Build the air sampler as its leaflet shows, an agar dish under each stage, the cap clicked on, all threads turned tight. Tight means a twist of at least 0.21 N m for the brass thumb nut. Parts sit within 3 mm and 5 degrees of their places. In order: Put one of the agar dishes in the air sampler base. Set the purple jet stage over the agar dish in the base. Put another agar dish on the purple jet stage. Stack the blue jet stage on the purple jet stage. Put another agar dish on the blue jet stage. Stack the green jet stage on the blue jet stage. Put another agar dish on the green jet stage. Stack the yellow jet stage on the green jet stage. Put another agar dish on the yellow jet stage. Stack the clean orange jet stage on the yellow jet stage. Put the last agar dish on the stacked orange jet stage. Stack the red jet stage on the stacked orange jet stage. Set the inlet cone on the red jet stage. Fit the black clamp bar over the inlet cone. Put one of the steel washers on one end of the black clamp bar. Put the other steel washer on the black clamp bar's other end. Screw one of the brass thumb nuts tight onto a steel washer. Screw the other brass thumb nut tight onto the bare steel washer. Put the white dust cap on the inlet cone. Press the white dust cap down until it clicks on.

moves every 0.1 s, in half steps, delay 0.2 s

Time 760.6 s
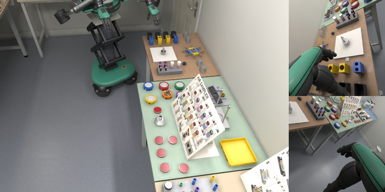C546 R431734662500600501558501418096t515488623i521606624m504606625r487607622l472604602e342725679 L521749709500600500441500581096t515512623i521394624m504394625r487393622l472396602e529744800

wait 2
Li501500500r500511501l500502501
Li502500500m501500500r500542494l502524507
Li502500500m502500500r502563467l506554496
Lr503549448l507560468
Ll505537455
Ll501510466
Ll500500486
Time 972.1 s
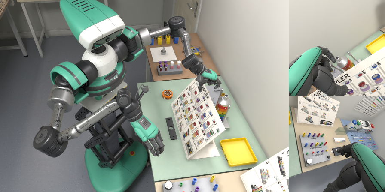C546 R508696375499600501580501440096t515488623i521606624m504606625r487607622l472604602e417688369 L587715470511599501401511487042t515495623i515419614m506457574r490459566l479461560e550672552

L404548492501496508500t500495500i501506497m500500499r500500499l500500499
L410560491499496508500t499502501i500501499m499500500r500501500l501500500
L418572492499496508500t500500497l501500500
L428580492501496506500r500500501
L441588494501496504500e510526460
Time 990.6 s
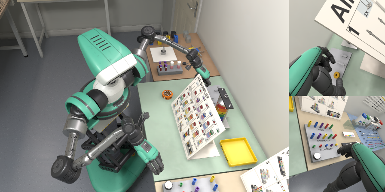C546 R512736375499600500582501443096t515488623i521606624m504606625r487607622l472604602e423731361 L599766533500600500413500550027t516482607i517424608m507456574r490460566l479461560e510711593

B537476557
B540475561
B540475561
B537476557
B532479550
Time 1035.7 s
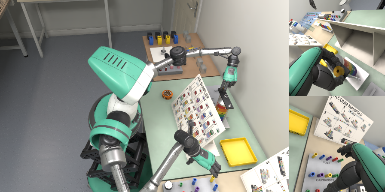C546 R567736370499600500597501475096t515488623i521606624m504606625r487607622l472604602e490731326 L622741502500600500529500596022t515472624i524435625m507434626r490458556l478458551e555713538

L498498500500458500500t500501500r500501500
L498500500502430500500t501501500i500498500m500498500
Re500498500 L496500501502410498500t501501500i500497500m500497500e435504580
L496498501500396498500t501503500i500496500m500496500
L496498499500390498500
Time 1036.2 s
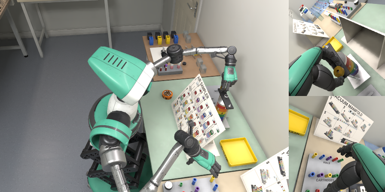C546 R567737370499600500597501475096t515488623i521606624m504606625r487607622l472604602e490731326 L622741502499600501499499600027t515474624i524433625m506433626r490459556l478458551e549714546

L498500498500390498500i500499500m500497500r500500501l500500501
L500500498500390498500t500501500m500499500r500501502l500502504e467498525
L500500498500390498500i500499500r500501505l501503504
L500498498500390498500i500499500l500501503
L500500498500390500500r500499505l501502503e524468472
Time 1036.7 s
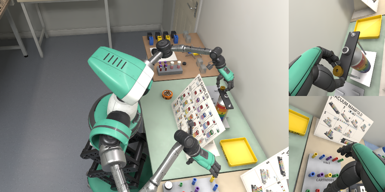C546 R567736370499600500597501475096t515488623i521606624m504606625r487607622l472604602e490730326 L622741502499600501415499553033t515477624i524430625m506428626r490459557l478458552e535715560

L502498498502388500500r500500505l501502503
L502498500502388500500r500500504l501501503
L502500500502388500500e554460428
L502500502502390502500r500500501
L502498500502400502500l500499501
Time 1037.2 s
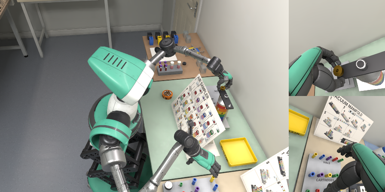C546 R567736370499600500597501475096t515488623i521606624m504606625r487607622l472604602e490730326 L622741501500600499410500456034t515477624i524429625m506428626r490460565l479462558e542707552

L500500498502416502500e536472426
Re504506501 L498500500502448502500
L498496502502480502500e507486477
hold
L498498500
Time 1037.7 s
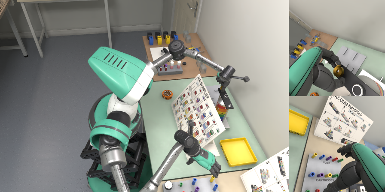C546 R567736370499600500597501475096t515488623i521606624m504606625r487607622l472604602e491731326 L622741501501600500469500405034t515477624i524429625m506428626r490460566l479461559e552700535

Lt500498500i500502500m500503499
Lt500495500i500505500m500506499
Li500505500
Lt500496500i500505500m500505500
Lt500496500i500501500m500499500
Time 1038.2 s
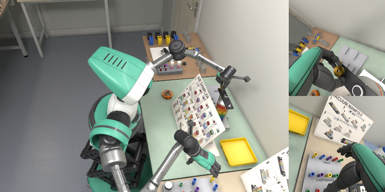C546 R567736370499600500597501475096t515488623i521606624m504606625r487607622l472604602e491731326 L622741501500600500471500404030t515475624i524431625m506431625r490460566l479461559e552699534

Lt500495499i499502499m500502499
Lt500489497i499505498m500505498r500500498l500500498
L500500500t500488496i499507498m500506498r500500497l501500497
L500500500500502500500t500490497r500500497
L500500500500526500500t501489497m500506498r500500497l501499498
L498500500498556500500r500500497l501499498
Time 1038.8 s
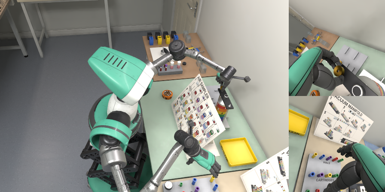C546 R567736370499600500597501475096t515488623i521606624m504606625r487607622l472604602e491731326 L622741501500600500471500404023t515471624i524434625m506433625r490460563l479461557e552699534

L498500500498584500500l500500498e460514570
L498500500498604500500r500500497l500500498
L496500501498612500500t500488497i499507499l500500498
L496500499498614500500t501487496i499508498m499507498r500499497l500499498e447542570
L498502498498614500500t501485496i499509498m499508498l500499498
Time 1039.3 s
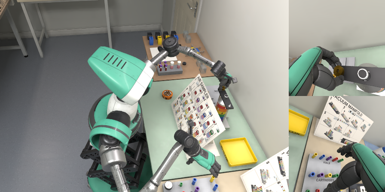C546 R567736370499600500597501475096t515488623i521606624m504606625r487607622l472604602e491731326 L622741501500600500423500436023t516471624i524434625m506434625r490460560l479460554e544703547

L498502498498614500500i499510497m500509497
L498500500498612502500r499499499l500499499
L498500500498610502500e499512504
L498500500498608500500
L498500500498608500500i498508498r500498499
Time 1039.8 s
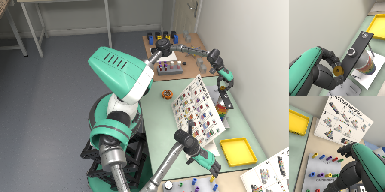C546 R567736370499600500597501475096t515488623i521606624m504606625r487607622l472604602e491731326 L622741502500600501406499535022t515471624i524434625m506433625r490459557l478459551e534713560

L498500500498610502500
L500500500498614502500e567490432
L500500498498606500500
L500498498500590500500
L498498498500560500500
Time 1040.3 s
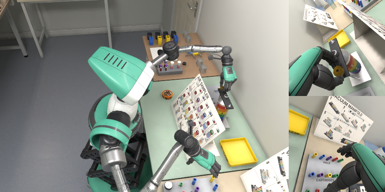C546 R567737370499600500597501475096t515488623i521606624m504606625r487607622l472604602e491731326 L622742502500600500491500600022t515471624i524434625m506434625r490457556l478458551e545713551

L498498500500526500500
L498498500t502483495m500507498
hold
Lt501484495m500506498
L498498500502494500500t501492498i500503499m500503499
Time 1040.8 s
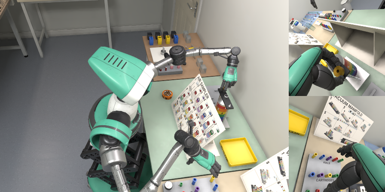C546 R567736370499600500597501475096t515488623i521606624m504606625r487607622l472604602e491731326 L622742502500600499527501596022t515472624i524435625m506435625r490457556l478458551e554712539

L498498500502486500500t500501500i500499500m500500499
Re500502500 L498498500500464500500m500499500e473496538
L498500500500436500500t501501500i500498500m500499500
L496500503502414500500t501501500i500498500m500498500
L496500501502400498500t501503500i500497500m500496500
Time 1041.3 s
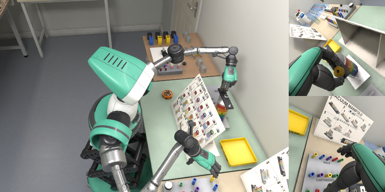C546 R567736370499600500597501475096t515488623i521606624m504606625r487607622l472604602e491731326 L622741501500600500508500600026t515474624i524433625m506433625r490457556l478458551e551712542

L498500500500392498500t500503500i500497500m500496500e436504562
L498500498500390498500i500498500
L497498496500392498500m500499500r500500503l500500502
L499498496500394498500t500501500r500502506l500501504
L500498498502394498500i500499500r500504505l501503504
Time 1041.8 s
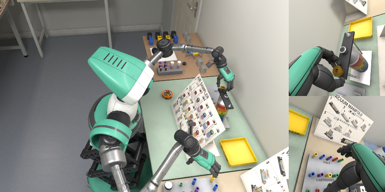C546 R567736370499600500597501475096t515488623i521606624m504606625r487607622l472604602e491731326 L622742502499600501430499572033t515477624i524430625m506428625r490457556l478458551e536713559

L500498500502392498500r500502505l501502505e517468477
L502498498502390498500r500499503l500500503
L502498500502388500500r500499503l500500503
L502500500502388500500r500500502e554456428
L502500500502390500500
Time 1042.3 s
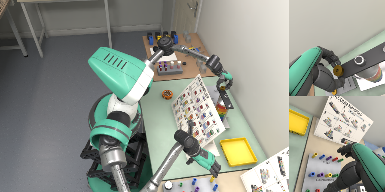C546 R567736370499600500597501475096t515488623i521606624m504606625r487607622l472604602e491731326 L622741501500600499402500481034t515478624i524429625m506428625r490459563l478461557e537708556

L502498500504398501500r500501501l501500501e549466416
L500500498502412502500
L500498498502438502500
L498500500502472502500
hold
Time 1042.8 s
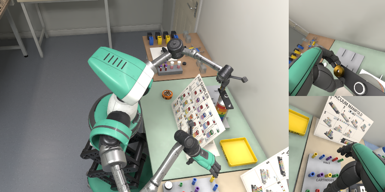C546 R567737370499600500597501475096t515488623i521606624m504606625r487607622l472604602e491731326 L622741501500600500464500407034t515478624i524429625m506428625r490460566l479461559e550699537

L498500500500500500500
hold
hold
hold
Lt500497500i500502500m500502500
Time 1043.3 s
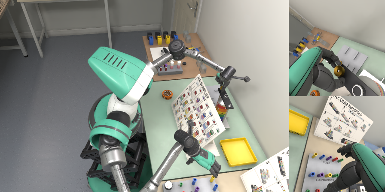C546 R567736370499600500597501475096t515488623i521606624m504606625r487607622l472604602e491731326 L622741501500600500471500404034t515478624i524429625m506428625r490460566l479461559e552699534

Lt500495500i500504500m500504500
Lt500495500i500504500m500504500
Lt500495500i500504500m500504500
Lt500496500i500502500m500505500
Lt500498500m500501500
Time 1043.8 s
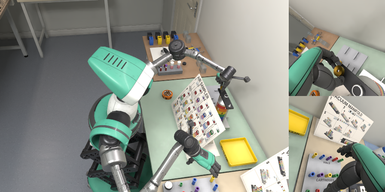C546 R567736370499600500597501475096t515488623i521606624m504606625r487607622l472604602e491731326 L622742501500600500470500404027t515474624i524432625m506432625r490460566l479461559e552699534

Lt500492498i499504499m500503499r500500498l500500499
Lt501485495i499507498m500506497r500500497l500500497
L500500500500504500500t501483495i499508498m500507497r500500497
L500500500500530500500t501483495i499510498m500509497r500500497l501500497
L500498500498562500500r500500497e471504551
L500498500498590500500r500500497l501499498
L498500500498606500500r500500497l500500498
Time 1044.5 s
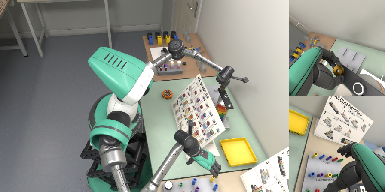C546 R567736370499600500597501475096t515488623i521606624m504606625r487607622l472604602e491731326 L622742501500600501456500410022t515471624i524434625m506433625r490460562l479461556e551699536

L498500500498612500500e447536578
L498500498498614502500r500499497l500500498
L498500498498614502500
L498500498498612500500
L498500498498610500500t503484495r499499499l500499499e481522521
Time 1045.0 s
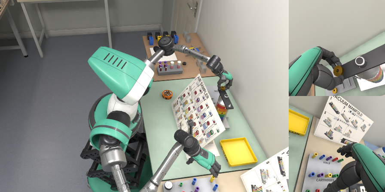C546 R567736371499600500597501475096t515488623i521606624m504606625r487607622l472604602e491731326 L622741501499600500401499488022t514471624i524434626m506433625r490460558l479460553e538707555

L498500498498610500500
L498500500498608500500
L500500500498608502500r500498499l500499499
L500500500500612502500
L500498500498612500500e565490432
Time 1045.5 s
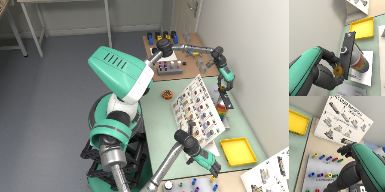C546 R567736370499600500597501475096t515488623i521606624m504606625r487607622l472604602e491731326 L622742502500600500437500578022t515471624i524434626m506434625r490458557l478459552e536713559

L500498498498602500500
L500498498500586500500
L498498498500554500500
hold
hold
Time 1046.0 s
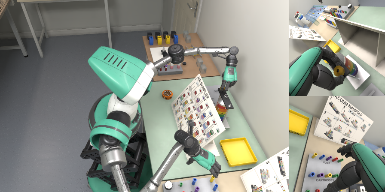C546 R567736370499600500597501475096t515488623i521606624m504606625r487607622l472604602e491731326 L623742502500600500522500598022t516472624i524434626m506435625r490457556l478458551e552712542

L496498501502492500500t502485496i499506498m500505498
L498498500502480500500t501494498i499503499m500502499
L498498500502452500500t501500500i500499500m500499500e465498550
L496498501502426498500t501501500i500499500
L494498503500406498500t501501500i500498500m500498500
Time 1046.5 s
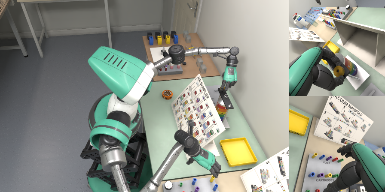C546 R567736370499600500597501475096t515488623i521606624m504606625r487607622l472604602e491731326 L623742502499600500520500598023t515472624i524435625m507434625r490457556l478458551e553712541

L496502501500394498500t501502500i500497500m500498500
L500500498500390498500t500504500i500495500m500497500e439500553
L500500498500390498500m500497500r500501502l500501501
L498500498500392498500i500498500r500502506l501502505
L500496498502396498500m500499500r500501504l500502504
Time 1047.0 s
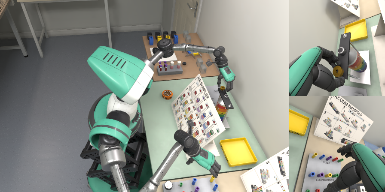C546 R567737370499600500597501475096t515488623i521606624m504606625r487607622l472604602e490731326 L622742502499600501431499573032t516476624i524429625m507430625r490457556l478458551e537712558

L500498498502394498500r500503504l501502504
L500500498502392498500m500501500r500502504l501501503e524464470
L502500498502390500500
L504498499502390500500l500500502
L502500500502390500500r500500502e552456424
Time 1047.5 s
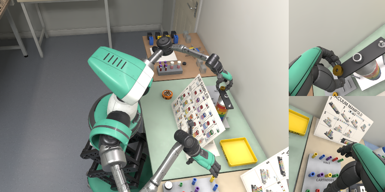C546 R567736370499600500597501475096t515488623i521606624m504606625r487607622l472604602e491731326 L622742501500600499402500482035t515478624i524428625m507428625r490461563l479461557e536708558

L502500500504392499500r500499502l500500501
L502498500504404499500l500499501
L500498498502420502500
L498500498500452502500
hold
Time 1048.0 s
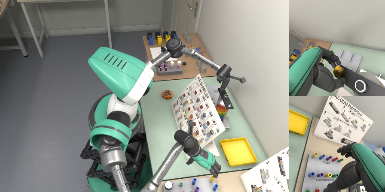C546 R567736370499600500597501475096t515488623i521606624m504606625r487607622l472604602e491731326 L622742501501600500457500410034t515478624i524428625m507429625r490460566l478461559e549699539

L500500502502498500500
hold
L500500500500500500500t500498500i500502500m500502500
Lt500495500i500505500m500505500
Li500505500m500505500
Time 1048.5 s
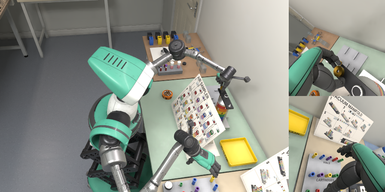C546 R567736370499600500597501475096t515488623i521606624m504606625r487607622l472604602e491731326 L622742501500600500471500404034t515478624i524428625m507429625r490460566l478461559e552699534

Lt499495500i500505500m500505500
Lt499496500i500506500m500501500
Lt500495499i499503499m500503499
Lt501489496i499505498m499506497r500500497l501500498
Lt501485496i498506498m499508497
L498498498500504500500t501486496r500500497l501499497
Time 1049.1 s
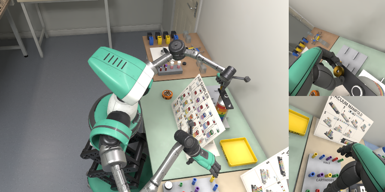C546 R567736370499600500597501475096t515488623i521606624m504606625r487607622l472604602e491731326 L622742501500600500471500404025t515473625i524434626m507433626r490460566l478461559e552699534

L498498500500528500500t501486496i499508498r500500497e485494522
L498498500498558500500m500508497r500500497l500500498
L496498501498586500500t501485496m500508497r500500497l500500498
L496500501498604500500r500500497l500500498e449528582
L498500500498612502500i498509497m500508497l500499498
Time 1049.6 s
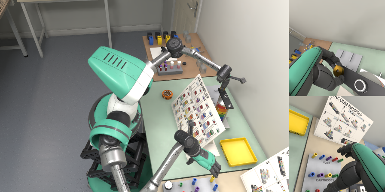C546 R567736370499600500597501475096t515488623i521606624m504606625r487607622l472604602e491731326 L622742501500600500451500413023t516471624i524434625m506434625r490460561l479460556e549699539

L498498500498614502500r500499497l500499498
L496498499498614500500e456544557
L496498499498614498500
L496498501498612500500t499485496i499509498r500499499l500499499
L498498500498610500500
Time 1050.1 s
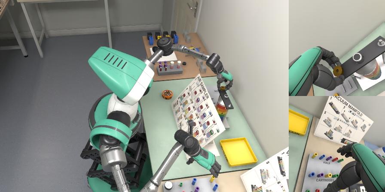C546 R567736370499600500597501475096t515488623i521606624m504606625r487607622l472604602e491731326 L622742501499600501400499506022t516471624i524434625m506434625r490459557l478459552e536709557

L500498500496610501500e515506490
L500498500496608503500r499499499
L500498502498610502500
L500498500498612500500
L500498500498602500500e568488422
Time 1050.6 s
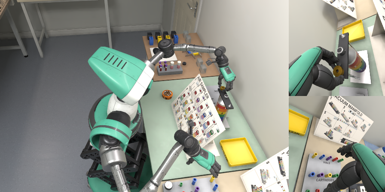C546 R567736370499600500597501475096t515488623i521606624m504606625r487607622l472604602e491731326 L622742502499600501453499588022t516471624i524434625m506434625r490458556l478458551e538712557

L500496500498588500500
L500496500500558500500
hold
hold
L498496500500500498500t498484495r500499500
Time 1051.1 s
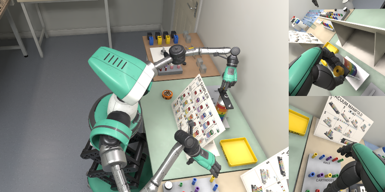C546 R568737370499600500597501475096t515488623i521606624m504606625r487607622l472604602e491731326 L622742502499600500526500597022t516472624i524435625m506435625r490458556l478458551e553711539

hold
L500496500500498500500t499490497i499505498m500505498
L500496500500490500500t500498500i500501500m500501500r500501500
L498498500502476500500t501501500i500499500m500499500
L498498500502448500500t501501500i500499500m500499500
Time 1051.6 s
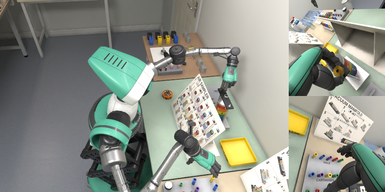C546 R567736370499600500597501475096t515488623i521606624m504606625r487607622l472604602e491731326 L622742502500600500525500597023t515472624i524434625m506434625r490457556l478458551e553711539

L498500500500422500500t501501500i500498500m500498500e445500570
L496500501500404498500t500502500i500497500m500498500
L496500501500394498500t500504500i500496500m500496500
L498500498500394498500m500498500r500500502l500501501
L497500496500396498500l500502502
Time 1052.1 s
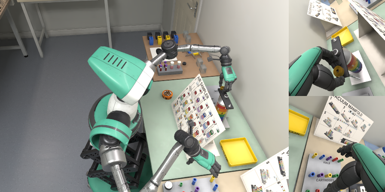C546 R567736370499600500597501475096t515488623i521606624m504606625r487607622l472604602e491731326 L622742502500600501462499592029t516475625i524431626m506431625r490458556l478458551e543711553

L497500496500396500500t500501500r500503503l500501502e474488516
L500500498500396500500t499500500m501499500r500501505l501502503
L500500498502394500500l502502503
L500500498502390500500r500500503l501502503
L502498500502390498500r500500502l500500502e538456452
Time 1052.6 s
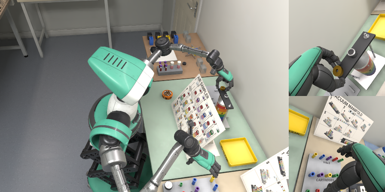C546 R567736370499600500597501475096t515488623i521606624m504606625r487607622l472604602e491731326 L622742501499600500402499521034t515478625i524429625m506429625r490460561l478460555e534711560

L502500500502390500500r500500502l500500502
L502500500502388500500i499500500r500500502
L502502500502392502500r500500502l500500502e554464413
L502500500502404502500
L500498500502422502500r500500501
